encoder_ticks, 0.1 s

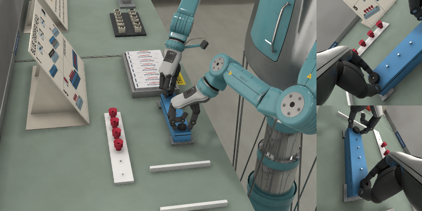R joints 41 48 -82 106 37 -36 18, 365 -134 58, 0 0 -100, 62 79 0, 13, tips 15 27 124, 15 66 125, 6 44 69. L joints 30 26 -76 107 -2 -76 73, 364 58 57, 0 0 -100, -99 10 0, 17, tips 15 -25 124, 15 -69 125, 7 -43 75. Torso joints 478. Base. Camera 645 1084 805, -17 -82 -54, -98 18 3
2520,2593,1112,3259,2468,1640,2257,13,15,27,124,15,66,125,6,44,69,2389,2343,1180,3263,2026,1181,2882,17,15,-25,124,15,-69,125,7,-43,75,478,0,0,2048

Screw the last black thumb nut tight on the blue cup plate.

2519,2593,1112,3260,2467,1638,2258,18,15,24,124,16,70,125,6,44,68,2389,2343,1180,3263,2026,1181,2882,17,16,-24,124,16,-69,125,7,-43,75,478,0,0,2048
